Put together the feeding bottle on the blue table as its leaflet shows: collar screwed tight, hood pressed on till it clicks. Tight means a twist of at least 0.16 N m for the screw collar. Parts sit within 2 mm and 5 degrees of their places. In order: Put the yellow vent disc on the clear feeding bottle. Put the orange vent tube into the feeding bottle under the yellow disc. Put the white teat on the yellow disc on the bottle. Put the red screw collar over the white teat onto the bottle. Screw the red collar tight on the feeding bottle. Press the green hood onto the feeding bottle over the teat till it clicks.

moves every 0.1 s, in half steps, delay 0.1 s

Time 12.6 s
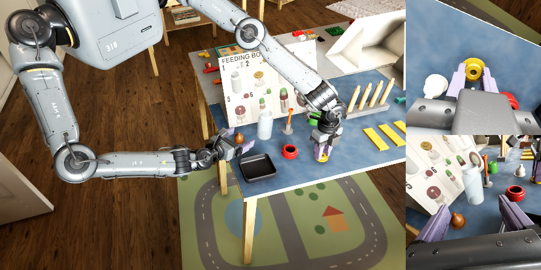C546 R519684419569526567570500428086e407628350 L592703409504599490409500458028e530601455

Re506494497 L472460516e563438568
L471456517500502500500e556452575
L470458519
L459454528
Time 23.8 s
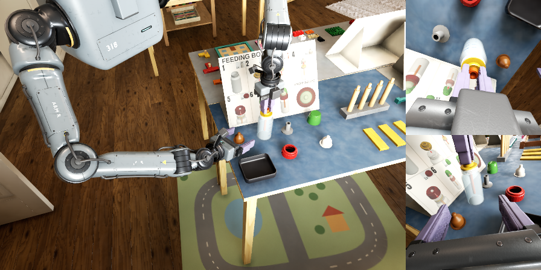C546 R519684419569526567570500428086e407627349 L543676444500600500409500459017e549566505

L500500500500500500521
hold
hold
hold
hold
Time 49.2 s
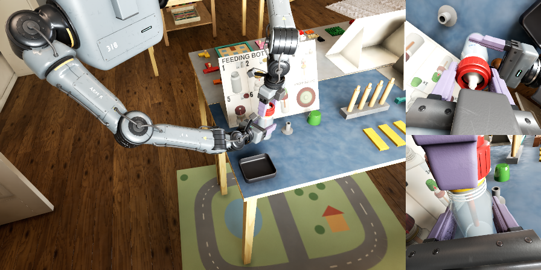C546 R546694447569526568570500428059e436632383 L544674444493599510428502430057e549573502

L500492500
L500496500
hold
hold
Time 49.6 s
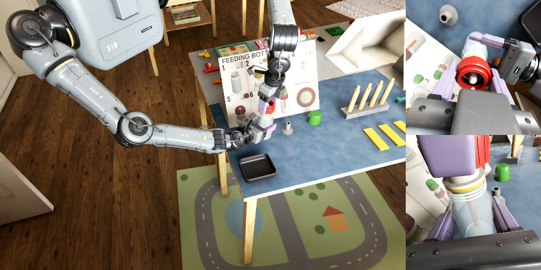C546 R546694447569526568570500428059e436632383 L544673444493599510428502430057e549572502

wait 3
L500500500497500497500
L500500500494500495500
hold
hold
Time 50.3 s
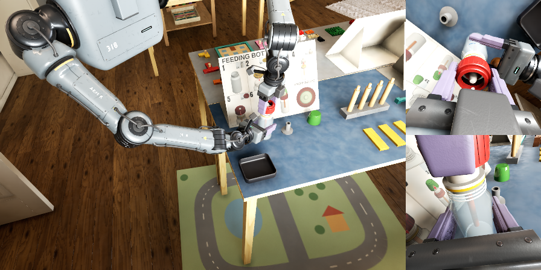C546 R546694447569526568570500428059e436632383 L544673444495600507429502430057e549572504

hold
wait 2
L500502500
L499506499
L499510499
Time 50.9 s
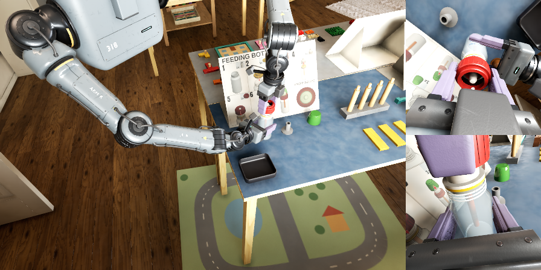C546 R546694447569526568570500428059e436632383 L544673444495600507429502430057e549573504

L500510500
L499510501
L500510500
L500510500
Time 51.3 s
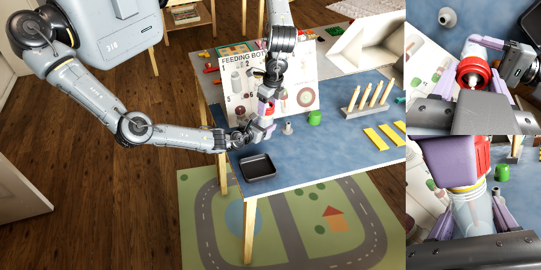C546 R546694447569526568570500428059e436632383 L543675444495600507428502430057e549574504

L500510500
L501510501
L501510501
L500510500
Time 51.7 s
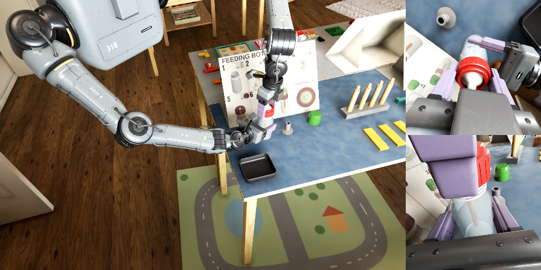C546 R546694447569526568570500428059e436632383 L544678444495600507429502430057e549575503

L500510500
L500508500
hold
hold
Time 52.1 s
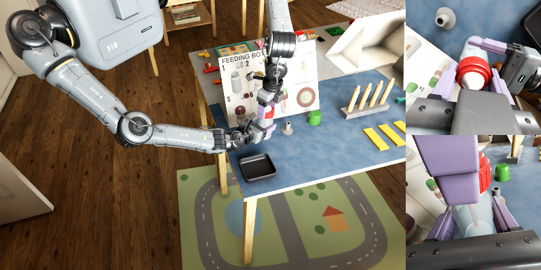C546 R546694447569526568570500428059e436632383 L544679444495600507429502430057e549576503

L500500500
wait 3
L500500500500500500514
L500502500500500500510
L499504499
hold
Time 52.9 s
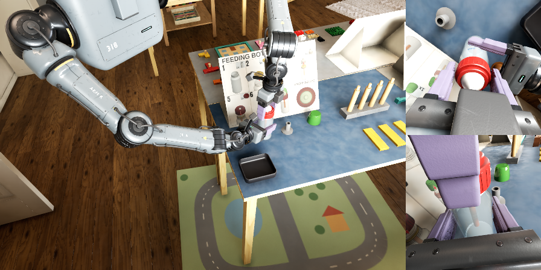C546 R546694447569526568570500428059e436632383 L543680444495600507429502430070e549576503

L500500500497498500500
L500498500494490497500
L500500500493482496500
L500500500493474493500
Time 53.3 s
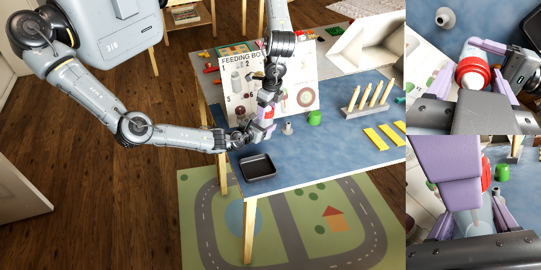C546 R546694447569526568570500428059e436632383 L543680444496600504434500425067e549576506

L501498499493470493500
L500498500496476496500
L500500500499486499480
L500500500500492500500
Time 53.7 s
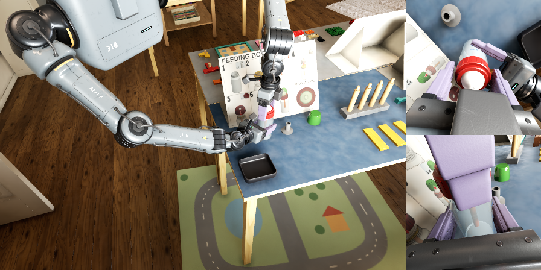C546 R546694447569526568570500428059e436632383 L543679444499600500448499414067e549577509

L500498500
hold
hold
hold
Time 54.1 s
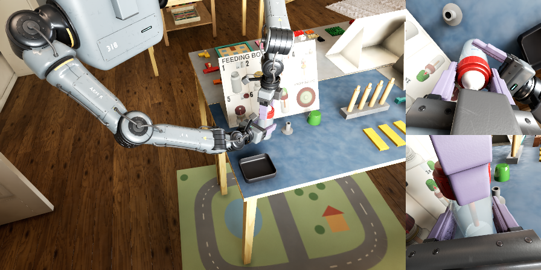C546 R546694447569526568570500428059e436632383 L543679444499600500450500414057e549577509

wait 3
L500502500
hold
hold
L500502500499520499500
L500502500499542499500
L500502497500570500500e502488489
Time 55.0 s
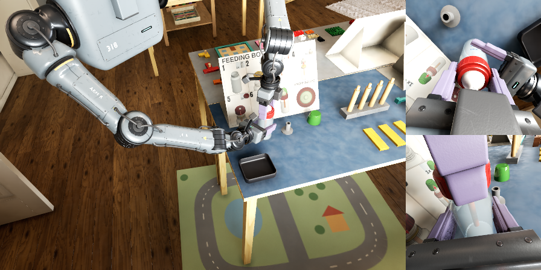C546 R546694447569526567570500428059e436632383 L543679444499600500437499423057e549577509

L500502497500592500500
L499502499499602499500
L500502500499604499500e501486493
L499502499497602500500
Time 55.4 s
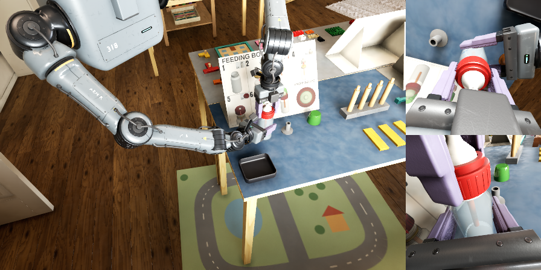C546 R546694447569526567570500428059e436633382 L544679444500600500401500487057e549574507

L499502499499602501500
L499502499500604500500e500484492
L499502499500604500500
L499502499499604501500
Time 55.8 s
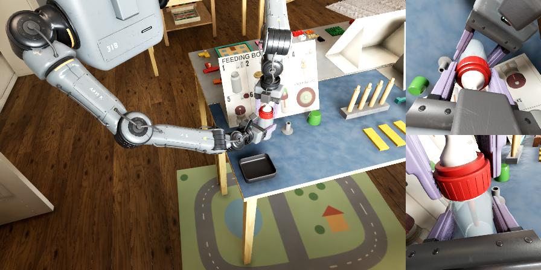C546 R546694447569526567570500428059e436633382 L544680444500600500421500562057e549571505

L499502499499602501500
L497502500499602501500e501500501
L497502500499604501500
L497502500499604501500e502504504
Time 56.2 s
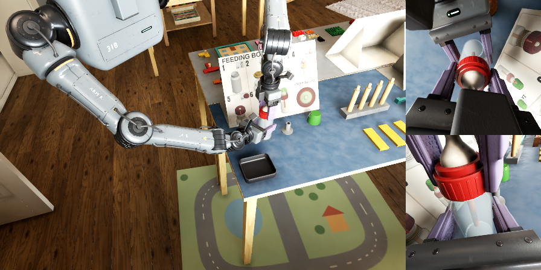C546 R546694447569526568570500428059e436632382 L544680444500600500489500599057e549570505

L499502499499604501500
L499502499499602501500
L499502499499602501500e502506504
L497502500499604501500
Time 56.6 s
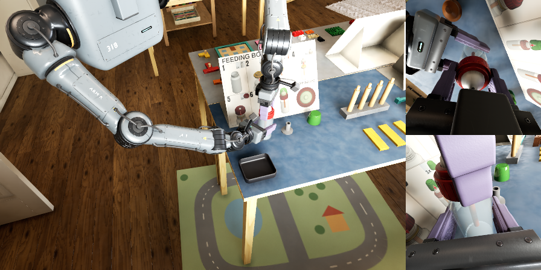C546 R546694447569526568570500428059e436633382 L544680444500600500563500577057e549570505

L499502501499604501500
L499502501499602501500e500506503
L499502501499602501500
L499502501500604500500
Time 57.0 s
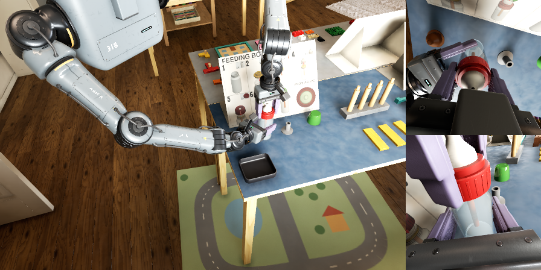C546 R546694447569526568570500428059e436632383 L544680444500600499600500509057e549570505

L500502500501604501500e501506499
L500502500501602501500
L500502500500602500500
L500502500500604500500e501504499
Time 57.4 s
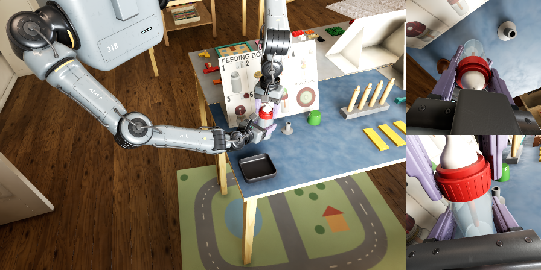C546 R546694447569526567570500428059e436633382 L544680444500600500576499435057e549570505

L500502500500600500514
L500502500500578500510
L500502500501552501500
L500502500501528501500
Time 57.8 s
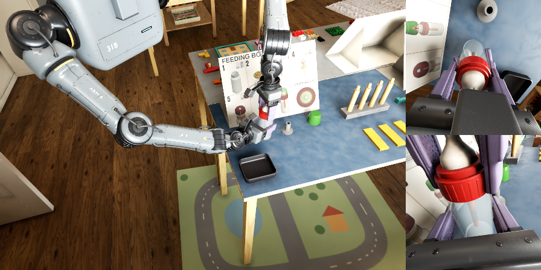C546 R546694447569525568570501428059e436633382 L544680444500600500525500403057e549569505

hold
L500502500500500500500
hold
hold
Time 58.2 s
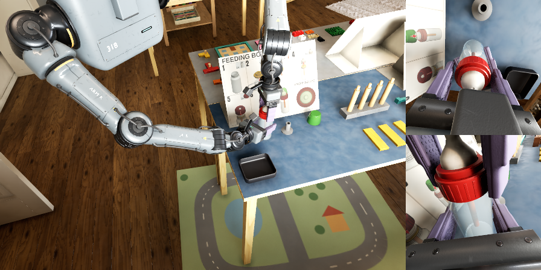C546 R546694447569526568570500428059e436633382 L543680444500600500521500402067e549569505

L500500500
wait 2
L500500500500480500500
L500498500500456500500
L500500500500430500500
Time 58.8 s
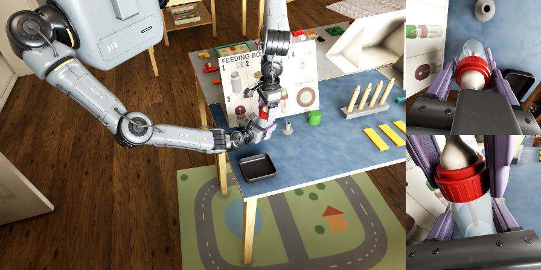C546 R546694447569526568570500428059e436633383 L543680444500600500537500407067e549570505

L500500500500406500500
L500500500500394500500e499512510
L501500501500392500500
L500500500500394500500
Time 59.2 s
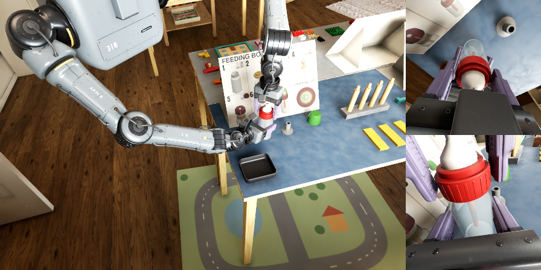C546 R546694447569526568570500428059e436632383 L544680444500600499592500460067e549573507

L499500501501394501500
L500500500501392501500e499512504
L500502500501392499500
L500500500501394499500
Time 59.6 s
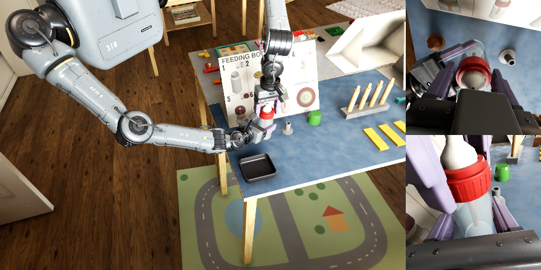C546 R546694447569526568570500428059e436632383 L544680444500600500591500540067e549577508

L500500500500394500500e499510504
L500500500500392500500
L500500500500392500500
L500500500500394500500
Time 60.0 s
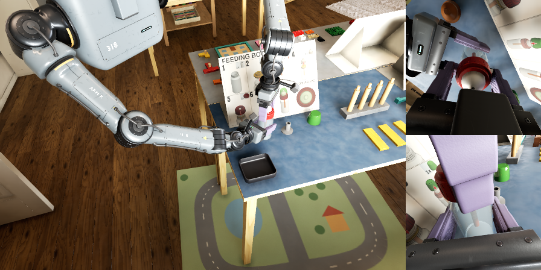C546 R546694447569526568570500428059e436632383 L543680444500600500532501595067e548580510

L500500500500394500500e499508501
L500500500501394501500
L500500500501392501500
L500500500500392500500
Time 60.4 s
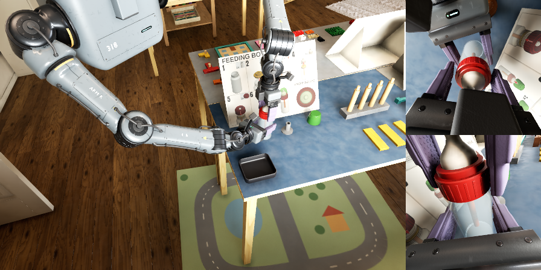C546 R546694447569526568570500428059e436632383 L544680444499600500452500588067e548582511

L500500500501394499500
L500500500501394499500e499510499
L500500500500392500500
L500500500500392500500
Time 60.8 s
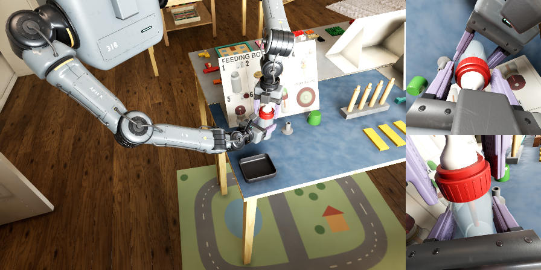C546 R546694447569526568570500428059e436632383 L543680444500600500403500523067e547585512

L500502500500394500500e499506501
L499500499500394500500e501494499
L500498500500392500500e501494499
L500500500500392500500
